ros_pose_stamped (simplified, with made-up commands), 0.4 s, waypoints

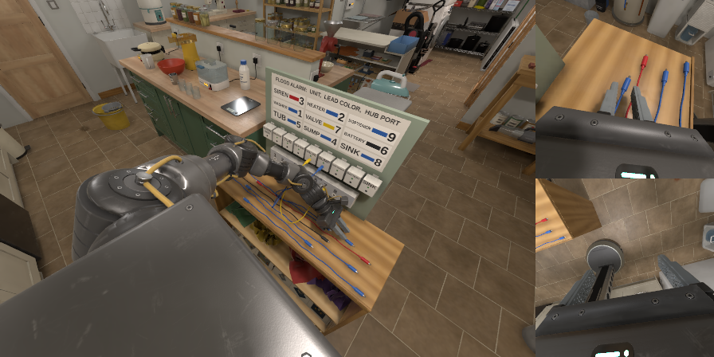R 391 -383 442, 0 0 -100, 0 -100 0, 110. L 568 140 42, 19 -74 -64, -97 -24 0, 24. Base. Head 48 47. Camera 103 59 744, 46 51 -73, 74 -67 0
right_pose: {position: {x: 0.3912, y: -0.3825, z: 0.4423}, orientation: {x: 1.000, y: 0.000, z: 0.000, w: 0.000}}
right_gripper: {position: 0.1100}
left_pose: {position: {x: 0.5680, y: 0.1401, z: 0.0420}, orientation: {x: 0.714, y: -0.557, z: 0.334, w: 0.260}}
left_gripper: {position: 0.0240}
base: {forward: 0.0000, left: 0.0000, turn_left: 0.000}
head: {pan: 0.838, tilt: 0.821}

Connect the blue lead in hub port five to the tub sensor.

right_pose: {position: {x: 0.3916, y: -0.3828, z: 0.4423}, orientation: {x: 1.000, y: 0.000, z: 0.000, w: 0.000}}
left_pose: {position: {x: 0.5702, y: 0.1248, z: 0.0276}, orientation: {x: 0.715, y: -0.556, z: 0.334, w: 0.260}}
head: {pan: 0.835, tilt: 0.821}
